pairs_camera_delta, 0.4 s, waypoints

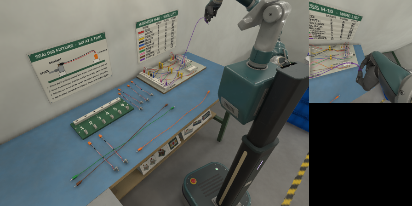R 319 -493 1169, -10 85 52, -3 -53 85, 0, tips 18 36 106, 19 56 108, 7 45 63, -10 43 56, -22 42 51. Base. Camera 1608, -1 -76 -65

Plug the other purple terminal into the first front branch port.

position x=+64 y=-30 z=+53 rotation rx=-7.4 ry=+0.0 rz=+17.2 grip=+1 thumb thumb_x=+1 thumb_y=+10 thumb_z=-5 index index_x=+2 index_y=-10 index_z=-6 middle middle_x=+0 middle_y=+0 middle_z=+0 ring ring_x=+0 ring_y=+0 ring_z=+0 little little_x=+0 little_y=+0 little_z=+0 | base forward=+0 left=+0 turn_left=+0.0
